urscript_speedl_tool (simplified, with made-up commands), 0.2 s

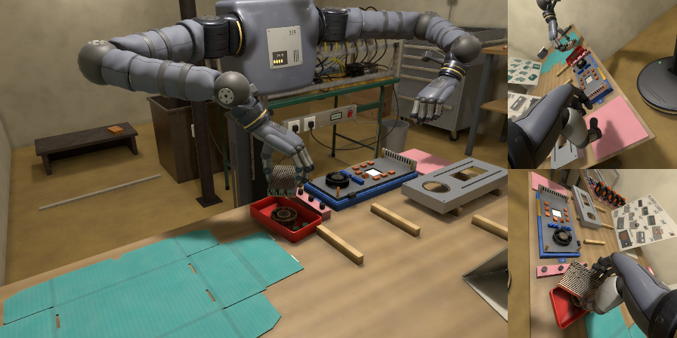R 54 363 726, 0 100 1, 98 0 -18, 52, tips 15 12 125, 21 79 125, 4 79 125, -12 79 122, -28 75 109. L 465 352 995, 0 100 0, 86 0 50, 9, tips 17 -30 106, 18 -64 108, 6 -43 74, -10 -40 66, -22 -39 59. Base. Camera 468, -2 43 90, 100 4 0

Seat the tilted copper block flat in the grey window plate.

right: speedl(in_tool([-0.062, -0.059, -0.008, -0.01, 0.00, -0.51]), a=5)
right: rq_move(157)
right: set_thumb([0.000, 0.000, 0.000])
right: set_index([0.000, 0.000, 0.000])
right: set_middle([0.000, 0.000, 0.000])
right: set_ring([0.000, 0.000, 0.000])
right: set_little([0.000, 0.000, 0.000])
left: speedl(in_tool([0.000, 0.000, 0.000, 0.00, 0.00, 0.00]), a=5)
left: rq_move(231)
left: set_thumb([0.000, 0.000, 0.000])
left: set_index([0.000, 0.000, 0.000])
left: set_middle([0.000, 0.000, 0.000])
left: set_ring([0.000, 0.000, 0.000])
left: set_little([0.000, 0.000, 0.000])
set_base([0.000, 0.000, 0.00])
